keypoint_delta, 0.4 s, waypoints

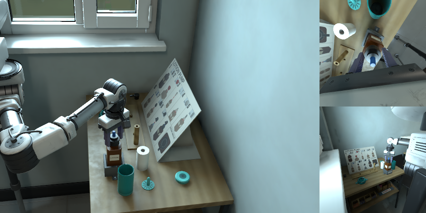R -102 873 962, -1 100 0, -66 0 -75, 53. Base. Camera 1034, 5 59 81, 100 -8 0

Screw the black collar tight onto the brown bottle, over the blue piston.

R500500501477500497524501501 B500500500
